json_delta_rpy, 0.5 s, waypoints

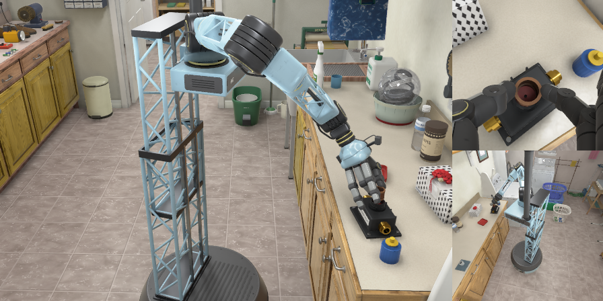R 702 -142 139, 64 -17 -75, -24 -97 2, 30, tips 0 -27 176, 30 102 174, 0 26 178, -30 96 176. Base. Camera 677 -1508 962, -30 83 -47, 94 33 -2

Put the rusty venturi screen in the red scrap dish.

{"arm": {"position": {"x": -18.5, "y": 193.8, "z": 6.3}, "rotation": {"roll": -1.3, "pitch": 0.4, "yaw": 16.4}, "grip": 0.10, "thumb": {"thumb_x": 0.0, "thumb_y": 23.3, "thumb_z": -8.5}, "index": {"index_x": 0.0, "index_y": 6.6, "index_z": -4.8}, "middle": {"middle_x": 0.0, "middle_y": -33.7, "middle_z": -14.5}, "ring": {"ring_x": 0.0, "ring_y": -0.2, "ring_z": 0.1}}}
